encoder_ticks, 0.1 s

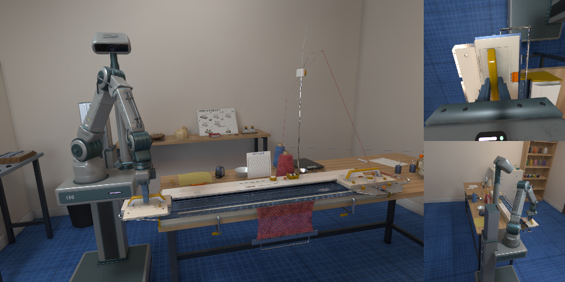R joints -61 29 -25 113 18 42 114, 409 303 132, -1 1 -100, -100 -2 1, 16. Torso joints 465. Base. Camera 1318 420 528, -97 16 -20, 17 98 -4
1357,2378,1765,3329,2257,2527,3342,16,465,0,0,2048

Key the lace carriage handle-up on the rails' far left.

1328,2358,1767,3387,2259,2489,3365,0,465,0,0,2048
